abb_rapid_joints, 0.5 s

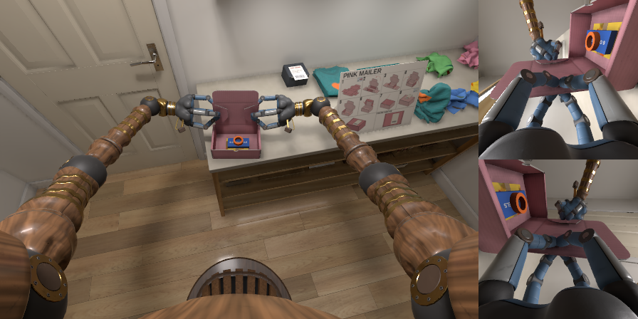R joints 35 45 -64 53 123 -74 -53, 783 -60 969, 3 98 -18, 71 10 70, 8, tips 0 -16 172, 12 -6 170, -2 12 170, -13 2 170. L joints 38 50 -75 51 134 -74 -59, 784 92 970, 2 -99 -17, -69 11 -71, 9, tips 0 15 171, 13 3 171, -1 -13 170, -13 -1 170. Torso joints 450. Base. Head 0 58. Camera 108 0 1679, 53 0 -85, 0 -100 0
T_ROB_R: MoveAbsJ [34.7,45.2,-64.3,53.4,122.7,-74.4,-53.2], vmax, fine, tool0;
T_ROB_R: g_MoveTo 8.3;
T_ROB_R: Set_thumb [0.0,-15.6,171.7];
T_ROB_R: Set_index [11.6,-5.6,169.8];
T_ROB_R: Set_middle [-1.7,12.4,170.2];
T_ROB_R: Set_ring [-12.7,1.7,170.2];
T_ROB_L: MoveAbsJ [37.8,50.5,-74.9,50.8,133.8,-74.3,-58.7], vmax, fine, tool0;
T_ROB_L: g_MoveTo 8.6;
T_ROB_L: Set_thumb [0.0,15.0,170.8];
T_ROB_L: Set_index [13.5,3.0,170.6];
T_ROB_L: Set_middle [-1.4,-13.1,169.9];
T_ROB_L: Set_ring [-13.2,-1.4,170.2];
Set_torso [449.6];
Set_base [0.0,0.0,0.0];
Set_head [-0.1,58.0];

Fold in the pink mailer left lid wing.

T_ROB_R: MoveAbsJ [35.8,44.4,-64.3,55.0,121.9,-73.2,-53.4], vmax, fine, tool0;
T_ROB_R: g_MoveTo 19.1;
T_ROB_R: Set_thumb [0.0,-22.5,172.7];
T_ROB_R: Set_index [18.7,-5.0,171.2];
T_ROB_R: Set_middle [-1.1,19.6,171.6];
T_ROB_R: Set_ring [-19.8,1.6,171.4];
T_ROB_L: MoveAbsJ [37.9,50.4,-74.8,50.7,133.7,-74.2,-58.7], vmax, fine, tool0;
T_ROB_L: g_MoveTo 18.8;
T_ROB_L: Set_thumb [0.0,21.7,172.0];
T_ROB_L: Set_index [21.0,2.8,171.7];
T_ROB_L: Set_middle [-1.2,-19.7,171.1];
T_ROB_L: Set_ring [-20.1,-1.3,171.4];
Set_base [0.0,0.1,0.0];
